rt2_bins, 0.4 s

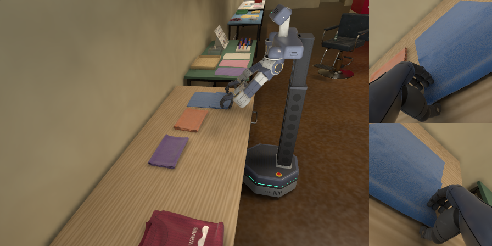R 401 -179 838, 12 0 -99, 99 0 12, 44, tips 15 18 124, 21 77 125, 4 76 125, -13 77 122, -28 79 109. L 403 73 838, 12 0 -99, -99 0 -12, 44, tips 15 -18 124, 21 -76 125, 4 -76 125, -13 -77 122, -28 -79 109. Base. Camera 145 1799 1801, 30 -79 -54, -95 -30 -9

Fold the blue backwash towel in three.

0 128 128 128 128 128 128 144 128 130 128 128 125 128 128 126 128 128 127 127 128 126 128 128 128 128 128 128 128 141 128 126 128 128 130 128 128 130 127 128 130 128 128 130 128 128 128 128
